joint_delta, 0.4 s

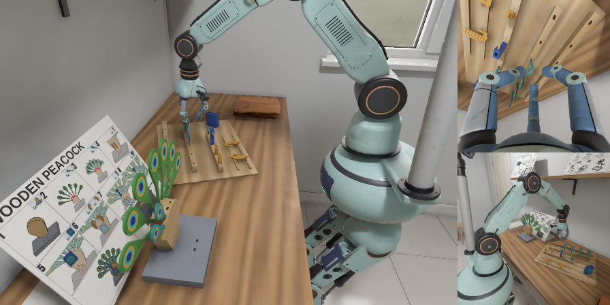R joints 8 31 89 -4 49 -23, 545 -97 173, 6 -8 -100, 95 30 3, 32, tips 0 -24 146, 21 12 147, -21 12 147. Torso joints 283. Base. Camera 312 805 595, 9 -85 -52, -99 -11 2

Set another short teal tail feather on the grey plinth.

R547592386558568393499t500500500i501500500m501500500
